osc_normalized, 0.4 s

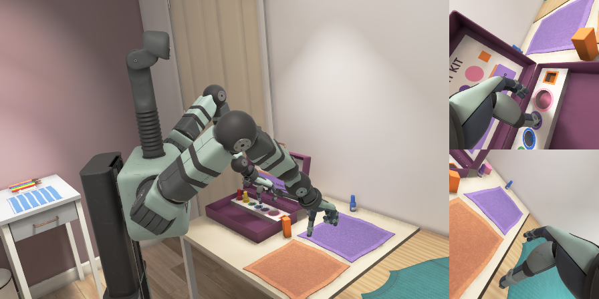R 521 -76 198, -1 -1 -100, 86 51 -1, 81, tips 13 -11 103, 20 89 104, 5 90 105, -9 34 56. L 418 381 87, 1 -1 -100, -99 -14 -1, 44, tips 13 -11 105, 20 -67 106, 6 -68 105, -9 -34 56. Base. Camera 255 -1077 798, 1 95 -30, 99 -4 -11

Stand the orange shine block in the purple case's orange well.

[0.000, -0.002, 0.000, 0.000, 0.000, 0.000, -1.00, 0.000, 0.000, 0.000, 0.000, 0.000, 0.000, 0.000, 0.000, 0.000, 0.000, 0.000, 0.000, 0.233, -0.610, 0.147, -0.006, 0.008, 0.035, -0.09, 0.000, 0.000, 0.000, 0.000, 0.000, 0.000, 0.000, 0.000, 0.000, 0.000, 0.000, 0.000, 0.000, 0.000, 0.000]
